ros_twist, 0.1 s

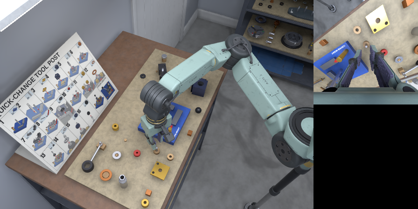R 635 149 84, 0 0 -100, 47 88 0, 22. Base. Camera 421 551 906, 28 -53 -80, -87 -48 1

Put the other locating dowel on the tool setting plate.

twist: {linear: {x: -0.004, y: 0.004, z: -0.049}, angular: {x: 0.00, y: 0.00, z: 0.00}}
gripper: {position: 0.022}
cmd_vel: {linear: {x: 0.000, y: 0.000}, angular: {z: 0.00}}
